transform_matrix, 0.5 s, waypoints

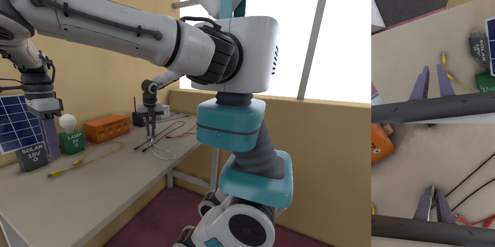R 485 -82 14, 13 -12 -98, -66 -75 0, 16. L 491 365 104, 0 0 -100, 99 -16 0, 21. Base. Camera -94 585 352, 46 -84 -30, -87 -48 2
right matrix: 0.743 -0.656 0.131 0.485 -0.646 -0.754 -0.117 -0.082 0.175 0.002 -0.985 0.014; gripper: 0.016
left matrix: 0.157 0.988 0.001 0.491 0.988 -0.157 0.002 0.365 0.002 0.001 -1.000 0.104; gripper: 0.021
base: 0.000 0.000 0.000

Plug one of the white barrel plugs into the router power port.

right matrix: 0.744 -0.655 0.129 0.484 -0.645 -0.755 -0.116 -0.078 0.174 0.003 -0.985 0.013
